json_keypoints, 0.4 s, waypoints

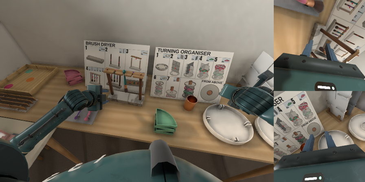R 513 -329 212, 75 -33 -57, -41 -91 -2, 37. L 486 242 115, 73 -12 -68, 69 11 72, 42. Base. Head 10 46. Camera 109 13 576, 69 12 -72, 17 -99 0
{"right": {"points": [423.3, -289.2, 281.0, 525.0, -302.7, 212.6, 501.5, -354.5, 211.6]}, "left": {"points": [398.4, 256.4, 196.3, 506.9, 245.0, 137.4, 464.1, 238.1, 92.8]}, "base": [0.0, 0.0, 0.000], "head": [0.167, 0.799]}

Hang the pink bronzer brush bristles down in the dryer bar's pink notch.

{"right": {"points": [423.3, -289.0, 280.8, 525.0, -302.6, 212.4, 501.5, -354.4, 211.4]}, "left": {"points": [387.2, 277.6, 179.7, 496.6, 282.6, 121.5, 460.4, 249.0, 83.7]}, "base": [0.1, 0.1, 0.000], "head": [0.164, 0.798]}
